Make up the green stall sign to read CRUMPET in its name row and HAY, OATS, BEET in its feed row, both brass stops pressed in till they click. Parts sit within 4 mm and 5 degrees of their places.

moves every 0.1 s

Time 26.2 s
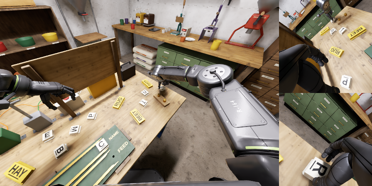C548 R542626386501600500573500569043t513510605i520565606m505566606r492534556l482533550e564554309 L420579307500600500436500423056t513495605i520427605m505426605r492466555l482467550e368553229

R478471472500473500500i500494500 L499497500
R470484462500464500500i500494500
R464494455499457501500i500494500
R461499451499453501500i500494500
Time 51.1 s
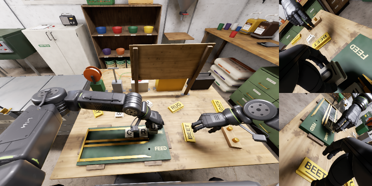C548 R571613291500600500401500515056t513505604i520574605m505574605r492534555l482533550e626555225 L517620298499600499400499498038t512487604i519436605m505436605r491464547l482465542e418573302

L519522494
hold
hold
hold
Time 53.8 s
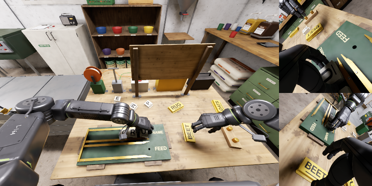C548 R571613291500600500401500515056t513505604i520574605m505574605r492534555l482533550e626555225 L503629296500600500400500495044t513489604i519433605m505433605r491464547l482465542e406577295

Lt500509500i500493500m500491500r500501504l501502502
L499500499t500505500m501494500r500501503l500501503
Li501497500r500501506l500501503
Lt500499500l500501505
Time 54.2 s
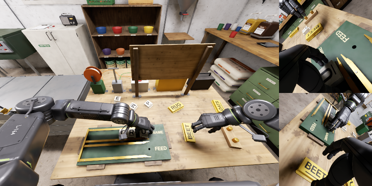C548 R571613291500600500401500515056t513505604i520574605m505574605r492534555l482533550e626555225 L503629296500600500400500495057t513496604i519426605m505426605r491466551l482467545e406577295

R492500503500501500500 L499493499
R479501511499503501500 L498480499r500500502l501500503
R461503521499505500500 L492471498500502500500
R443504531500507500500 L480469497500504500500
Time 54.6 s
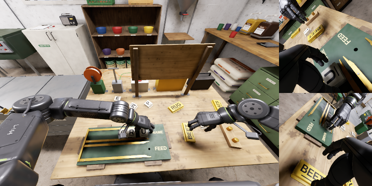C547 R566614294500600499401500517056t513505604i520574605m505574605r492534555l482533550e626556231 L503625296500600500400500495056t513495604i520426605m505426605r491466555l482467550e405574295

R430504538500509500500 L463475494500509500500
R422504541501510501500e484514587 L445482491500513500500
R419504542501510501500 L432488489500517500500
R419504542501510501500 L424491487500519500500
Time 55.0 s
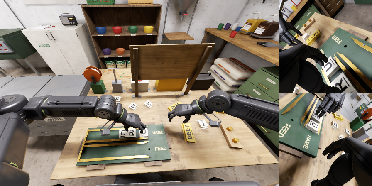C548 R544616307500600498404501527056t513505604i520574605m505574605r492534555l482533550e623560257 L488618294500600501400500508056t513495604i520426605m506426605r491466556l482467550e392568286

R419504543501510500500 L421492487499520500500
R419504543501511501500 L420492487499520501500
R420504543502511501500e439511574 L421492487499520501500
R420505543502511501500e434509566 L423492487499520500500
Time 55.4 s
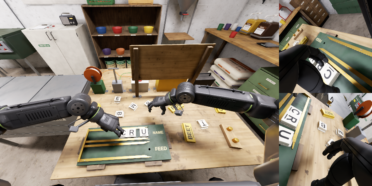C548 R519618321500600498407501538056t513505604i520574605m505574605r492534555l482533550e608565284 L463616291500600501404500529056t513495604i520426605m506426605r491466556l482467550e376564266

R421506542502511500500 L432492488499518500500
R423507542501510500500 L444494490500515500500
R432511537501509501500 L462496492500510501500
R447516529501507501500 L479498495
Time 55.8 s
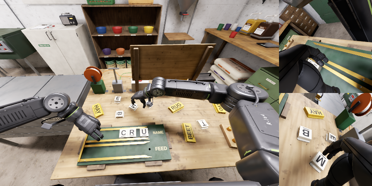C548 R494620335501600498412501548056t513505604i520574605m505574605r492534555l482533550e585568301 L444614287501600501411501545056t513495604i520426605m506426605r491466556l482467550e371561251

R466517518502505501500
R483511509
R494505503
L501499499
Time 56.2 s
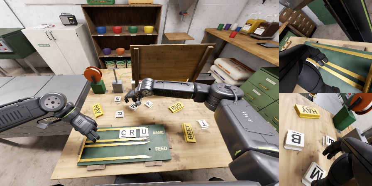C548 R485625340500600499414500551056t513505604i520574605m505574605r492534555l482533550e576571305 L441613287500600500412500547056t513495604i520426605m506426605r491466556l482467550e370560249

hold
hold
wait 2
R503499500 L502500499
hold
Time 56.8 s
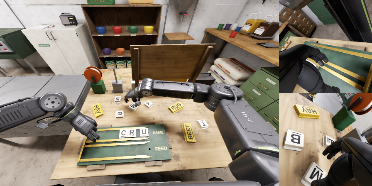C548 R485625340500600500414500551056t513505604i520574605m505574605r492534555l482533550e576571305 L441613287500600500412500547056t513495604i520426605m506426605r491466556l482467550e370560249

hold
L502499499
hold
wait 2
R502508499500502500500
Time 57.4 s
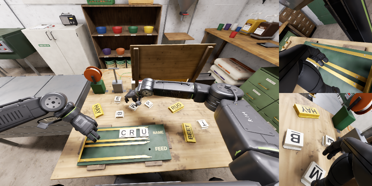C548 R486625341500600500414500551056t513505604i520574605m505574605r492534555l482533550e576571305 L442613287500600500412500547056t513495604i520426605m506426605r491466556l482467550e370560249

R502516499500503500500
R502520499
R502519499t500504500i499498500m500497500e498508499
R502517499500501500500t500506500i499495500m500495500e497506500
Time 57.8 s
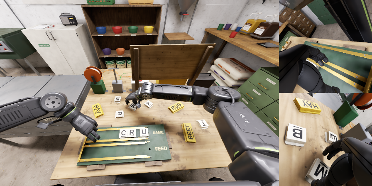C548 R486631340500600500416500554053t513507604i520573605m505572605r492534555l482533550e576574304 L442613287500600500412500547056t513495604i520426605m506426605r491466556l482467550e370560249

R502515499m500495500
R501510499t500505500i500495500m500495500
Rt500504500i500495500m500495500
Rt500504500i500495500m500495500
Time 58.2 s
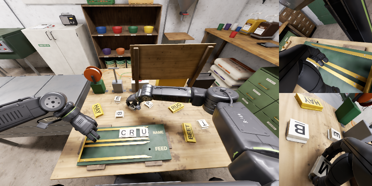C548 R486634341500600500416500554042t513512604i520567605m505566605r492534555l482533550e575575304 L442613287500600500412500547056t513495604i520426605m506426605r491466556l482467550e370560249

Rt499499500i500495500m500501500
Rt500505500i500498500m500498500
Rt501518497i500493499m500493498r500500498l500500498
Rt502529493i499488497m500487496
R501497499t503530492i499486497m500486496r500500497l501500498
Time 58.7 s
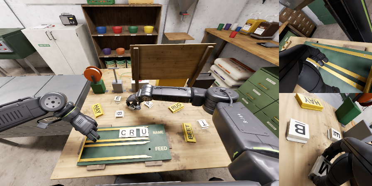C548 R486634340500600500416500554039t513514604i520565605m505565605r492534554l482533548e575575304 L442613287500600500412500547056t513495604i520426605m506426605r491466556l482467550e370560249

R501484499t503530491i498484497m499484496l501501498
R502469498500498500500r500500498
R505460494500492500500t503530491r500500498l500500498
R510459489500484500500r500500498l500500498
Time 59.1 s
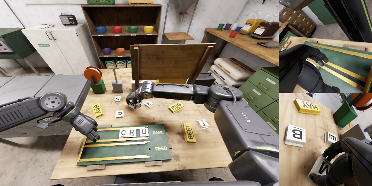C548 R486626340500600500415500552038t513514604i519565605m505565605r492534551l482534546e577571304 L442613287500600500412500547056t513495604i520426605m506426605r491466556l482467550e370560249

R516471480500472500500
R522484473500462500500t502530491m500485495r500500498l500500498
R525493468500455500500
R526498466500451500500
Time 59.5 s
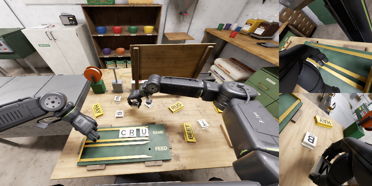C548 R492619333501600500402501519038t513514604i519565605m505565605r492534549l482534544e583568302 L442613287500600500412500547056t513495604i520426605m506426605r491466556l482467550e370560249

R527499465499450501500r500501499l500501499
R527499465499449501500e509506494
R527499465499449501500
R527499465499449500500
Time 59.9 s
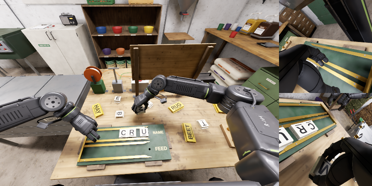C548 R501619322500600501407500464038t513514604i519565605m505565605r492534548l482534543e587570300 L442613287500600500412500547056t513495604i520426605m506426605r491466556l482467550e370560249

R527500465499449500500r499501499l500501500e499492502
R527500465499449500500e495481506
R527500465499450500500e493470508
R527500465499450500500e490465509
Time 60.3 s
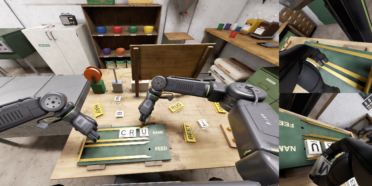C548 R508619312500600501435500424038t513514604i519565605m505565605r491535547l482535543e587566301 L442613287500600500412500547056t513495604i520426605m506426605r491466556l482467550e370560249

R527503465499451499500e489463509
R527507466499453499500e485466508
R524512470499460499500e485473507
R519515477499469500500e485481506
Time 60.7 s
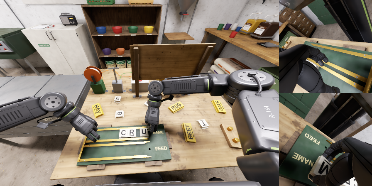C548 R517621300500600500488500401038t513514604i519565605m505565605r491535547l482535543e584554303 L442613287500600500412500547056t513495604i520426605m506426605r491466556l482467550e370560250

R513512485500480500500
hold
Rt501530491r500501500
hold
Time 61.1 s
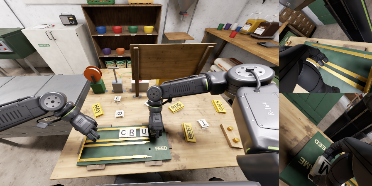C548 R520624297500600500505500400038t513514604i519565605m505565605r491536547l482535543e582551304 L442613287500600500412500547056t513495604i520426605m506426605r491466556l482467550e370560249

hold
hold
hold
R500506498500501499500e496500502
R499511498e493501503
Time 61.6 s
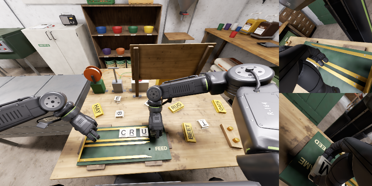C548 R520624297500600500505500400038t513514604i519565605m505565605r491536547l482535543e581551304 L442613287500600500412500547056t513495604i520426605m506426605r491466556l482467550e370560250

R496515497e488500505
R491513498500501500500e485499506
R484509498
R478504498
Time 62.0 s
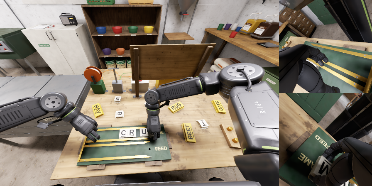C548 R517629296501600500504500400038t513514604i519565605m505565605r491536547l482535543e577552306 L442614287500600500412500547056t513495604i520426605m506426605r491466556l482467550e370560250

R475502497
R476501497t501523495i500488498m500489497
R482501498t500508499i500496499m500496499
Rt499500500i500501500m500501500
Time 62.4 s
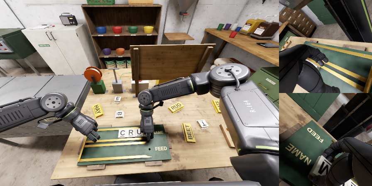C548 R510630296501600500504500400039t513513605i520565605m505565605r491536547l482535543e570553308 L442614287500600500412500547056t513495604i520426605m506426605r491466556l482467550e370561250

Rt499499500i499502500m500501500
Rt500499500i499502500m500502500
R500500499t500499500i500502500m500502500
Rt500494499i500505500m500505500r500499501l500499501
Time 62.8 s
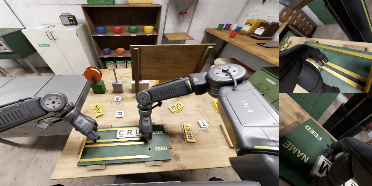C548 R509630296501600500504500400043t513511605i519567605m505567605r491536547l482535543e569554308 L442614287500600500412500547056t513495604i520426605m506426605r491466556l482467550e370561250

Rt500491499i501509500m500508500r500500503
Rt500494500i501508500m500509500r500500504l500499502
Rt500498500i501502500m500507500r500499502l501498503
R502492499i500499500m500502500r500498504l501499504e498490500 L507500504500497500500
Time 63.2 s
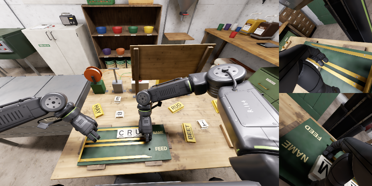C548 R508630296501600500504500400060t513503604i520575605m505576605r491535551l482534545e569554308 L442614287500600500412500547056t513495604i520426605m506426605r491466556l482467550e370560250

R502478499500501501500t500501500m500498500r500499504e500475498 L518501513499492500500
R507470500500506501500i500499500r500499504l500500502e511469494 L533503526499484500500
R515471502500515501500r500500502e525474489 L547504538500476500500e518508546
R526479504500526500500t500501500l500500501e545488483 L557504547500470500500e522505554
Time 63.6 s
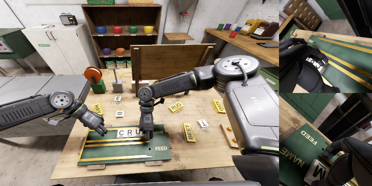C548 R510622296500600500498500400057t513504604i520574605m505574605r491534555l482533549e572546307 L450614294500600499406500534056t513495604i520426605m506426605r491466556l482467550e373562258

R536488505500536500500e559497475 L564504551501467500500
R542495506500543500500e566500467 L566504553501466500500
R545498506500547500500l501500501e568501459 L567505553501466500500
R545499507499548500500e566505453 L567505553501466499500
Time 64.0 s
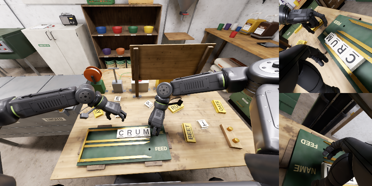C548 R522619298500600500456500410056t513505604i520574605m505574605r491534555l482533549e592544297 L470616311499600498400499498056t513495604i520426605m506426605r491466556l482467550e383563277

R545499507499549500500e564513446 L567505553502466499500
R546500507500549500500e562518438 L567504553502465499500
R546500506500549500500e556520433 L567504553502465499500
R546500506500548500500e547522431 L566505553502465499500
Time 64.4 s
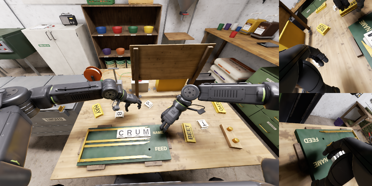C548 R537620301500600500415500447056t513505604i520574605m505574605r492534555l482533550e612549277 L491618328499600498408498461056t513495604i520426605m506426605r491466556l482467550e401564294

R546500506500548500500e538520431 L564508552502466499500
R545500507500549500500 L556512546502470499500
R545499507500549500500 L544515535502477499500
R545499506500549500500 L528516522502485500500
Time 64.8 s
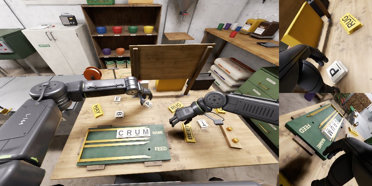C548 R551620303499600500400499499056t513505604i520574605m505574605r492534555l482533550e623556254 L510622343500600498426499433056t513495604i520426605m506426605r491466556l482467550e422567304

R545499506500549499500 L514511512502492500500
R544499507500549499500e505519441
R544500507500549499500
R544499507500548500500
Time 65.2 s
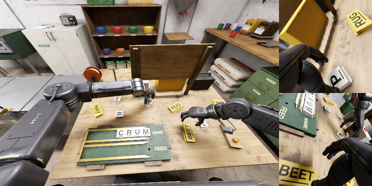C548 R566620306500600500414500552056t513505604i520574605m505574605r492534555l482533550e626561234 L514625347500600499431499428056t513495604i520426605m506426605r491466556l482467550e427569305

R545499507500548500500 L499499499
R544501507500548500500
R543506507500548499500e496510475
R539510507500543499500
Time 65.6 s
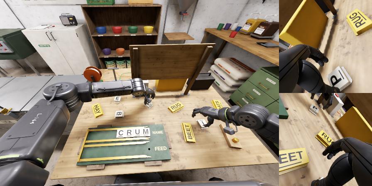C548 R581620308499600499453500588056t513505604i520574605m505574605r492534555l482533550e625565222 L514625347500600500431500428056t513495604i520426605m506426605r491466556l482467550e427569305

R532513505500535499500
R522513503500524499500
hold
hold
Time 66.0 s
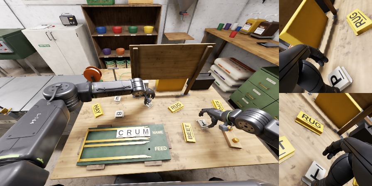C548 R589624309499600500483500599056t513505604i520574605m505574605r492534555l482533550e624566219 L513624347500600500431500428056t513495604i520426605m506426605r491466556l482467550e427569305

hold
hold
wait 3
R498499499500501500500 L498499499
hold
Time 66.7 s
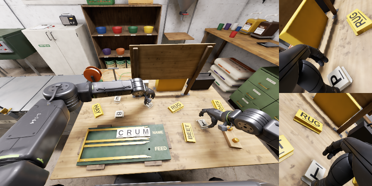C548 R590625310500600500485500599056t513505604i520574605m505574605r492534555l482533550e624566220 L513624347500600500431500428056t513495604i520426605m506426605r491466556l482467550e427569305

hold
L498499499
hold
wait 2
L499508500
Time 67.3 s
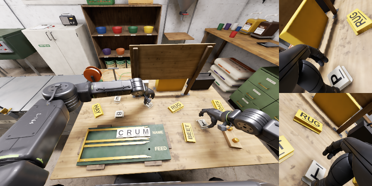C548 R590625310500600499486501599056t513505604i520574605m505574605r492534555l482533550e624566220 L513624347500600500431500428056t513495604i520426605m506426605r491466556l482467550e426569305

L499515501
L500520500
L500518500t500497500i500503500m500503500
L500516499t500495500i500505500m500505500
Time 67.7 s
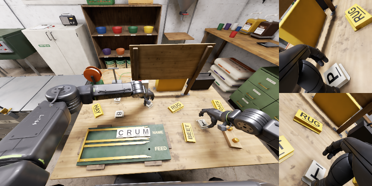C548 R590625310500600499486501599056t513505604i520574605m505574605r492534555l482533550e624566220 L513630347500600500431499428055t513495604i520427605m505427605r491466556l482467550e427572304

L499514499t500495500i500505500m500505500
L499510499t500495500i500505500m500505500
Lt500496500i500505500m500505500
Lt500496500i500505500m500505500
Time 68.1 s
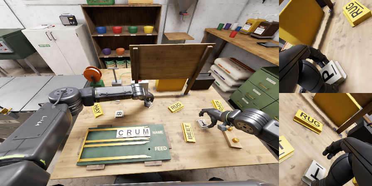C548 R590625310500600499486501599056t513505604i520574605m505574605r492534555l482533550e624566220 L513634347500600500431500428043t513489605i520433605m505433605r491466556l482467550e428575304

Lt500501500i500505500m500505500
Lt500494500i499502500m500502500
Lt501481497i499507499m500506498r500500498l500500498
Lt502470492i499511497m499511496
L499497499t502470491i499514497m499513495r500500497l501500498
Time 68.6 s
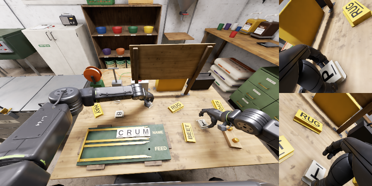C548 R590625310500600499486501599056t513505604i520574605m505574605r492534555l482533550e624566220 L513634347500600500431500428038t513486604i520435605m505435605r491466554l482467548e428575304

L499484499t503470491i499517496m499516495l501500498
L499469497500501499500r500500498
L501460488500505499500r500500498l500500498
L504460474500511500500t502470491r500500498l500500498
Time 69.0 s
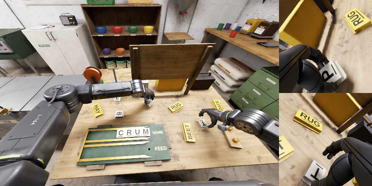C548 R590625309500600499486501599056t513505604i520574605m505574605r492534555l482533550e624566220 L513625345500600500429500430038t513486604i520436605m505436605r492466551l482467546e426571304

L509471454500519500500e489483500
L513484436500528500500i498516497r500500498l500499498e490489499
L515494423500534500500e494495499
Re501496503 L516499418500536500500e499497500
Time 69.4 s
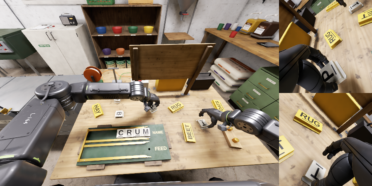C548 R590625310500600499486501599056t513505604i520574605m505574605r492534555l482533550e624566220 L518619326500600501412501453038t513486604i520436605m505436605r492466549l482466544e423567304

L516502417499536500500r500499498l500499499
L516506420499535500500
L513513433499528500500
L509518450499521500500
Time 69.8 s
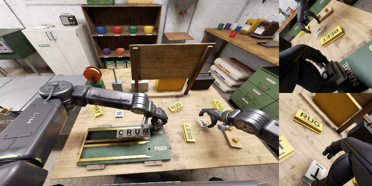C548 R590624310500600499486500599056t513505604i520574605m505574605r492534555l482533550e624565220 L523621302500600501401500487038t513486604i520436605m505436605r492466547l482465543e425568305

L505515470
Lr500499500
hold
hold
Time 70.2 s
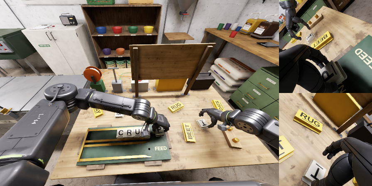C548 R590624310500600499486501599056t513505604i520574605m505574605r492534555l482533550e625565220 L524625297500600500400500495038t513486604i520436605m505436605r492465548l482465543e427570305

hold
R499499499
L498503499
L496509499
L491512498
L485512498
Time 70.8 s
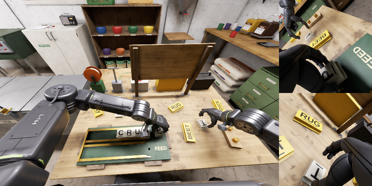C548 R589624310500600499486501599056t513505604i520574605m505574605r492534555l482533550e624565220 L523627297500600500400500495038t513486604i520436605m505436605r492465548l482465543e426572304

L478508497
L472504497
L468502497
L467500498
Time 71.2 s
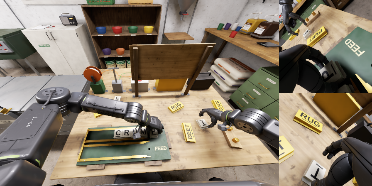C548 R589624310500600499486500599056t513505604i520574605m505574605r492534555l482533550e625565220 L515629297500600500400500494038t513486604i520436605m505436605r492465548l482465543e418573302

L467500498e471491489
L468500498
L474500497t500484497i499508499m500508498
L483500497t501500500i500501500m500501500
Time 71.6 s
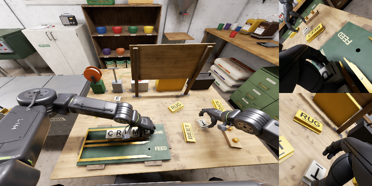C548 R590625310500600499486500599056t513505604i520574605m505574605r492534555l482533550e625565220 L505629296500600500400500494038t513486604i519435605m505435605r492465548l482465543e409570298

L491500498t500501500i500499500m500499500
L496500499t501501500i500498500m500499500
Lt501501500i500498500m500498500
Lt500502500i500497500m500498500
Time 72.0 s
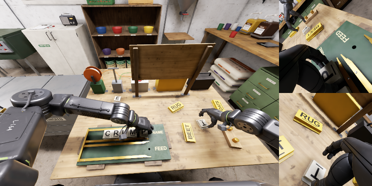C548 R590625310500600499486501599056t513505604i520574605m505574605r492534555l482533550e625565220 L503629296500600500400500495043t513489604i519433605m505433605r492465548l482465543e407570297

Lt500509500i500492500m500491500r500501502l500500502
Lt500510500i500494500m500492500r500501505l500501503
Lt500506500m500496500l500502505
Lt500501500
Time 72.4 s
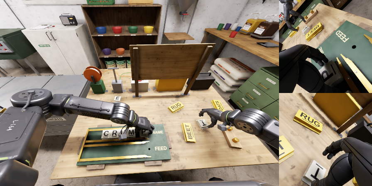C548 R590625310500600499486501599056t513505604i520574605m505574605r492534555l482533550e625565220 L503629296500600500400500495058t513497605i519426605m505425605r492466552l482467546e407570297

Lt500498500r500500502l500500502
L499497499l501500501
L499486500r500500502l501500501
L497474503l500500501
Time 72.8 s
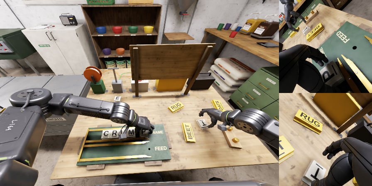C548 R590625310500600499486501599056t513505604i520574605m505574605r492534555l482533550e625565220 L503627296500600500400500495057t513495605i520426605m505426605r492466554l482467549e407569297

L489470512501501500500r500500502l500500501
L480474525501502500500l500500501
L467484541500504501500
L458492556500505500500
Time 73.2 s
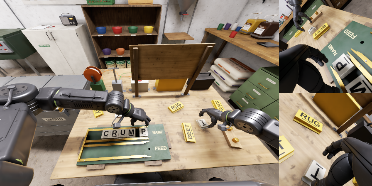C547 R590625310500600499486500599056t513505604i520574605m505574605r492534555l482533550e625565220 L496620305499600500400499497056t513495605i520426605m505426605r492466556l482467550e402562295

L451496565500506500500
L448498569500507500500
L447499569500507500500
L447499569501507500500
